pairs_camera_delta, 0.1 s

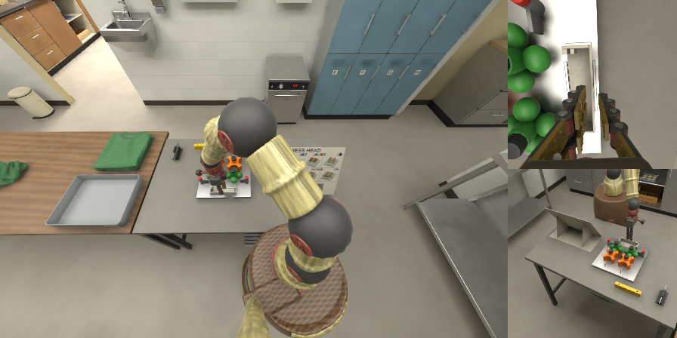R -178 110 927, 0 55 83, 2 83 -55, 17. Base. Camera 1738, 0 -55 -84

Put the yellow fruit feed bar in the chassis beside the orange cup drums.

position x=+2 y=+0 z=-1 | base forward=+1 left=+5 turn_left=+0.0
